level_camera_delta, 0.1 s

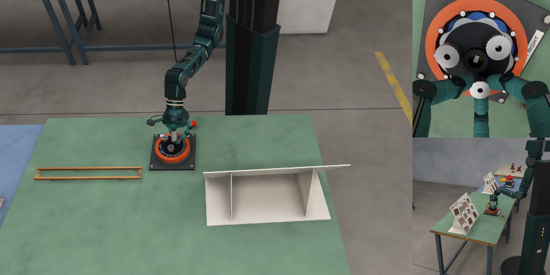R -143 983 816, 0 100 0, 18 0 98, 18, tips 0 -19 152, 14 8 152, -15 9 152. Base. Camera 1859, -3 77 64, 100 4 0

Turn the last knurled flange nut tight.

R499497499500500500485t500513494i487490492m514488491 B500500500
